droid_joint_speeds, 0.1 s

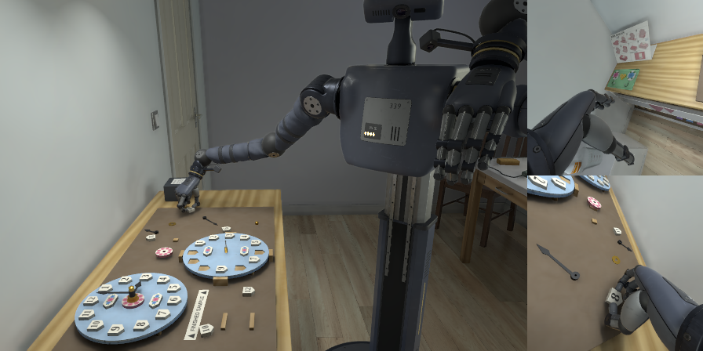R joints -25 47 53 50 85 -68 -77, 211 -740 24, 0 0 -100, 100 3 0, 13, tips 17 27 107, 18 66 108, 7 44 65, -10 41 58, -21 41 53. L joints 89 64 -55 122 76 -98 52, 476 268 456, 0 0 -100, -100 0 0, 96, tips 15 12 123, 21 -106 124, 4 -106 125, -12 -107 122, -28 -104 102. Torso joints 807. Base. Camera 1042 403 607, -71 -64 -30, -66 75 -2

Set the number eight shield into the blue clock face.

[-0.16, 0.03, -0.02, 0.45, 0.14, -0.54, -0.35, 1.00, 0.000, 0.000, 0.000, 0.000, 0.000, 0.000, 0.000, 0.000, 0.000, 0.000, 0.000, 0.000, 0.000, 0.000, 0.000, 0.00, -0.01, 0.00, 0.00, 0.00, 0.00, 0.00, 0.00, 0.000, 0.000, 0.000, 0.000, 0.000, 0.000, 0.000, 0.000, 0.000, 0.000, 0.000, 0.000, 0.000, 0.000, 0.000, 0.000, 0.000, 0.000, 0.00]
